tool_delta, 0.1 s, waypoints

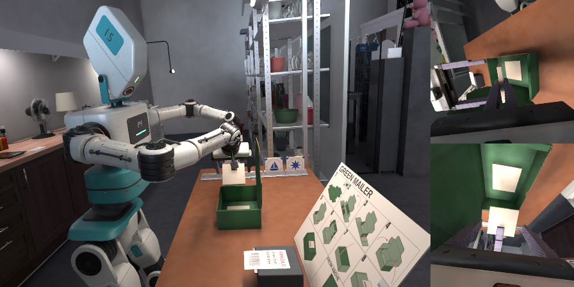R 43 366 1069, 5 71 70, -100 0 8, 114. L 50 382 1124, -6 71 -70, 6 70 71, 11. Base. Camera 552, -2 23 97, 100 8 0

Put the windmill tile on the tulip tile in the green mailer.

R500500500 L500500499500500500489 B500500500
